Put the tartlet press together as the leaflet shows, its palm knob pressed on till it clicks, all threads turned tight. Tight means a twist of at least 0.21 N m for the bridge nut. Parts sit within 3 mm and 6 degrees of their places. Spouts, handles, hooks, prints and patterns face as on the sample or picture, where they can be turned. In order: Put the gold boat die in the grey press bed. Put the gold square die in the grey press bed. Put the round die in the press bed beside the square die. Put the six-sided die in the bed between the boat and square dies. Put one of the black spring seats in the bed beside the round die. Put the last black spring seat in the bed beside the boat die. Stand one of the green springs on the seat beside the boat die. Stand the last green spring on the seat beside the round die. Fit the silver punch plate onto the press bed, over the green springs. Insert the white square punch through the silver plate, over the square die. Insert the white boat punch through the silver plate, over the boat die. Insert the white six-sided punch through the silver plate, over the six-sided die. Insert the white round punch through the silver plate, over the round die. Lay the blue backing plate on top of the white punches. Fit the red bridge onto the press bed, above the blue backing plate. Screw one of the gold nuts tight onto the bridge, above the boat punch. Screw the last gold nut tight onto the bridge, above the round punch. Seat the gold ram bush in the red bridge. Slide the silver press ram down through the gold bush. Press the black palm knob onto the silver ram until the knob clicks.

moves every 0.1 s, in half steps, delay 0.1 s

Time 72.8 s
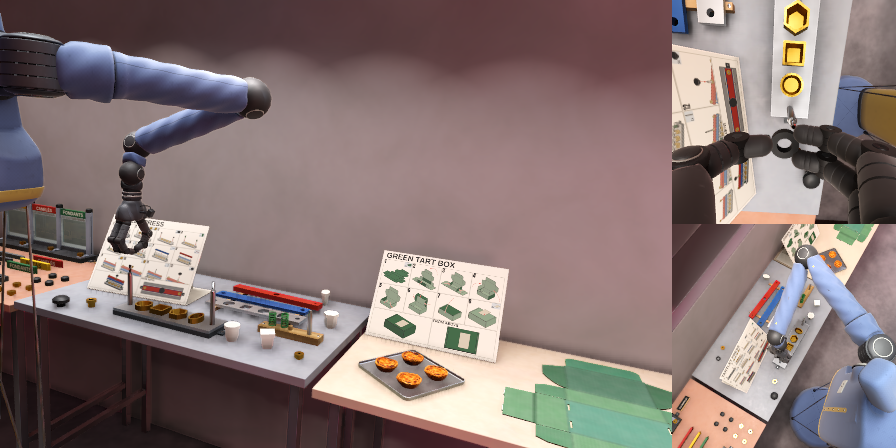C510 R338604644500600501462501408021t500476658i515519660m485520660e433475624

R497520498
hold
hold
hold
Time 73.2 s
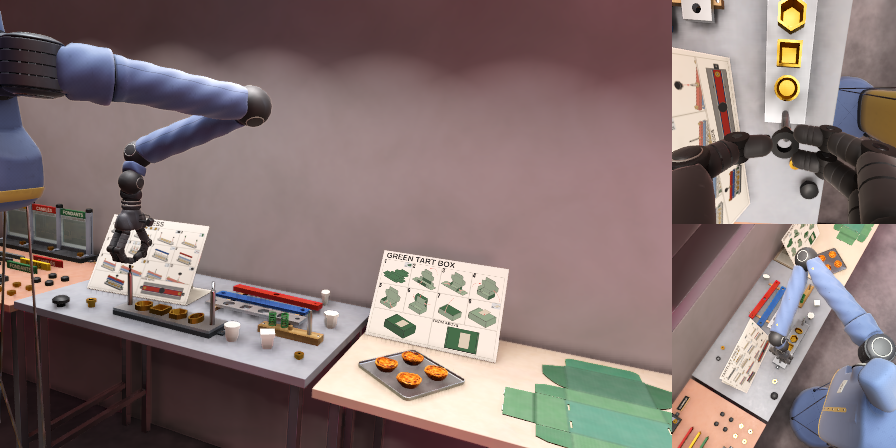C510 R339611641500600501462501407021t500476658i515519660m485520660e434479624

R496510495
R493524496501500503500
R495528497e506518490
R497526498
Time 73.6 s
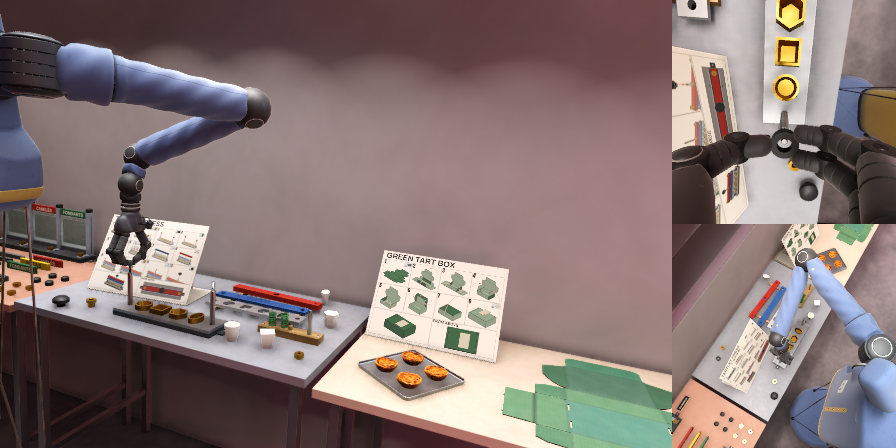C510 R338614640499600501462500407021t500476658i515519660m485520660e434481623

R497524498
R497520498
R497514498
R497508498
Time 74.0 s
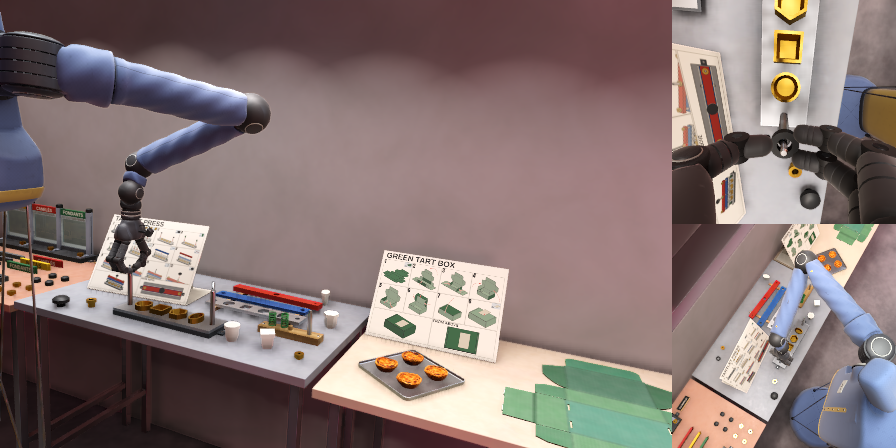C510 R338620640499600501462500407021t500476658i515519660m485520660e433485624

R498508499
R498508499
hold
hold
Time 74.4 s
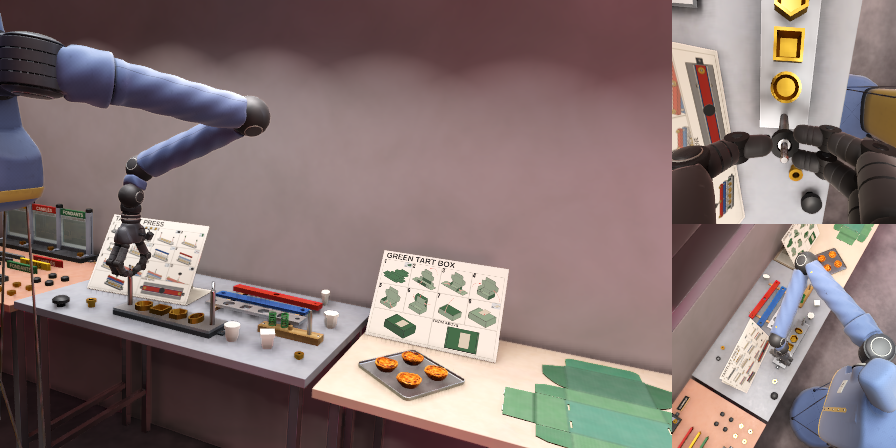C510 R338623640499600501462500408021t500476658i515519660m485520660e433487623

hold
R497506498
R497516498
R498526499502500508500
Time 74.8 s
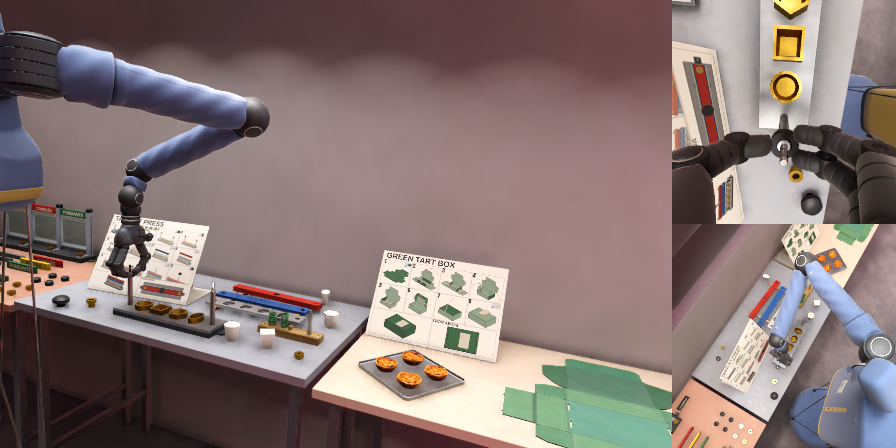C510 R338624640499600501462500407021t500476658i515519660m485520660e433487623

R499532497506500517500
R500534496511500525500
R498532496513500529500e565530390
R498532496514500531500e560526387
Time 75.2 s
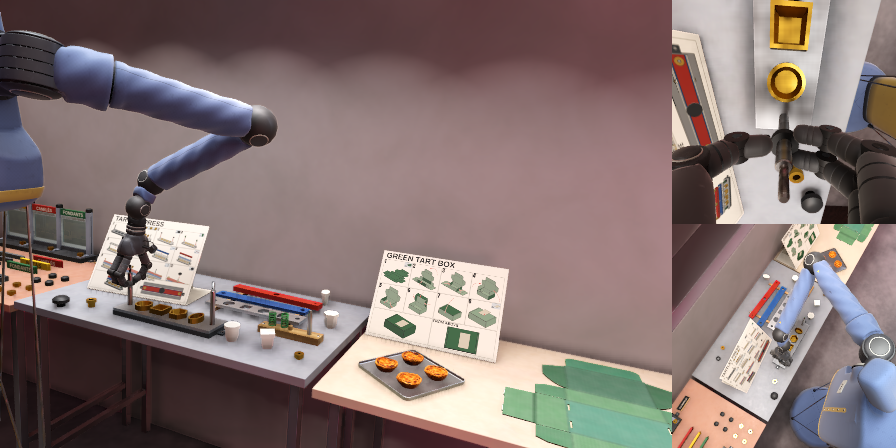C510 R338631640485599506462500407021t500476658i515519660m485519660e440494612

R498530496514500531500e552528387
R499526497513500526500
R498522499510500522500t500503500
R498524499508502514500
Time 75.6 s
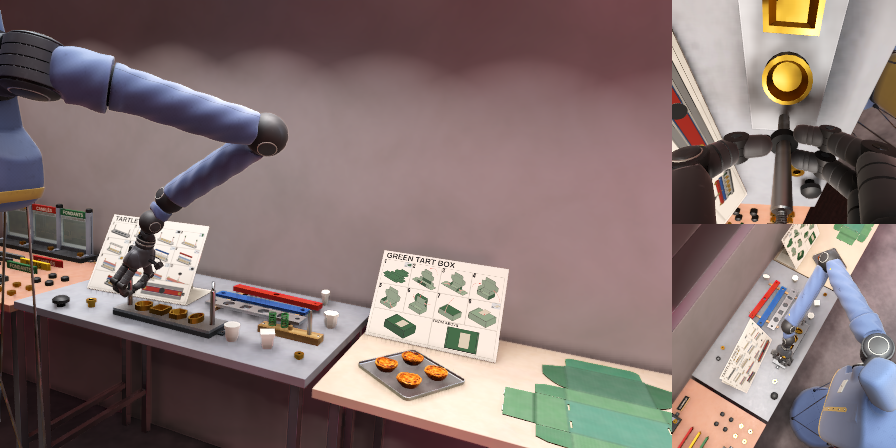C510 R338638640467593513463500407021t500476658i515519660m485518659e450499592

R497526498
R497526498501500503500
R497522498
R497516498t500502499m500499500
